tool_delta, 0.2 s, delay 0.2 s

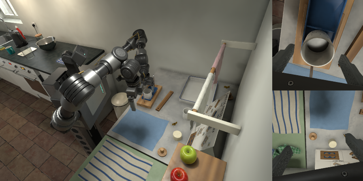R -88 630 629, 0 100 0, 29 0 96, 110. L -40 902 1021, 0 100 0, 89 0 -46, 92. Base. Camera 1026, -10 66 75, 99 14 0

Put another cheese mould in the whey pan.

R500500500 L501500478500500500500
